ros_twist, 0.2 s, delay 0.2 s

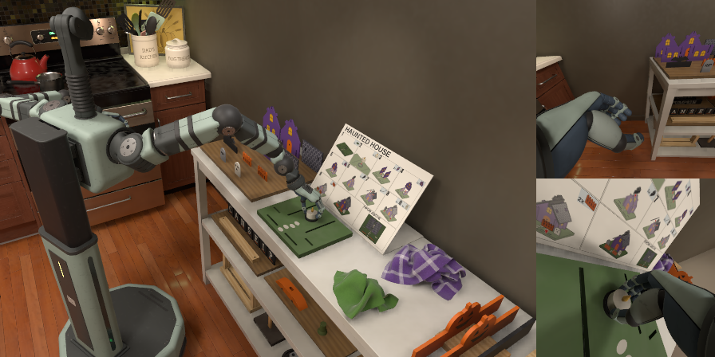R 439 -635 42, -2 -6 -100, 28 -96 5, 31, tips 11 22 105, 20 66 107, 2 66 106, -10 70 102. L 404 330 80, 0 -70 -72, -100 0 0, 33, tips 13 -16 104, 18 -62 105, 3 -63 105, -10 -63 102. Base. Camera -637 -1173 943, 70 47 -54, 57 -82 3

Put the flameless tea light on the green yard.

right_twist: {linear: {x: -0.006, y: 0.001, z: -0.011}, angular: {x: 0.04, y: -0.07, z: 0.00}}
right_gripper: {position: 0.016}
right_thumb: {thumb_x: 0.000, thumb_y: 0.000, thumb_z: 0.000}
right_index: {index_x: 0.000, index_y: 0.000, index_z: 0.000}
right_middle: {middle_x: 0.000, middle_y: 0.000, middle_z: 0.000}
right_ring: {ring_x: 0.000, ring_y: 0.000, ring_z: 0.000}
left_twist: {linear: {x: 0.000, y: 0.000, z: 0.000}, angular: {x: 0.00, y: 0.00, z: 0.00}}
left_gripper: {position: 0.034}
left_thumb: {thumb_x: 0.000, thumb_y: 0.000, thumb_z: 0.000}
left_index: {index_x: 0.000, index_y: 0.000, index_z: 0.000}
left_middle: {middle_x: 0.000, middle_y: 0.000, middle_z: 0.000}
left_ring: {ring_x: 0.000, ring_y: 0.000, ring_z: 0.000}
cmd_vel: {linear: {x: 0.000, y: 0.000}, angular: {z: 0.00}}
